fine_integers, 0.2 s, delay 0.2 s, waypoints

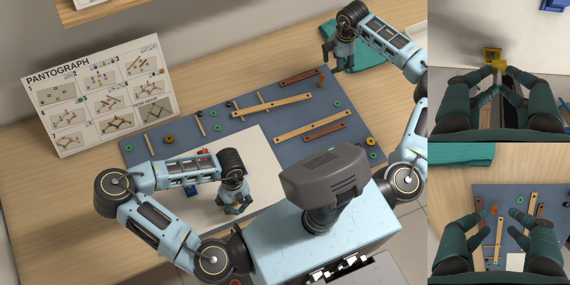R 543 -383 980, 0 0 -100, -100 -1 0, 31, tips 19 -24 131, 19 24 131, -19 23 131, -19 -23 131. L 253 89 899, -20 -2 -98, 8 -100 0, 19, tips 19 18 130, 19 -17 131, -19 -5 130, -19 6 130. Base. Camera -139 309 2242, 41 -16 -90, -39 -92 -1
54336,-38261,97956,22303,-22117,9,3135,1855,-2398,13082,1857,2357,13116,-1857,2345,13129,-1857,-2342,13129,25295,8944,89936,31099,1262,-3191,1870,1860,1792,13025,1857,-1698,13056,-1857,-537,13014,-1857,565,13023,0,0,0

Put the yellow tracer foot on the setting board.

54354,-38306,97939,22290,-22106,40,3123,1854,-2325,13078,1857,2347,13105,-1857,2326,13142,-1857,-2325,13142,25384,10410,89110,31204,138,-3221,426,1860,822,12689,1857,-170,12477,-1857,800,12259,-1857,-822,12340,32,32,0
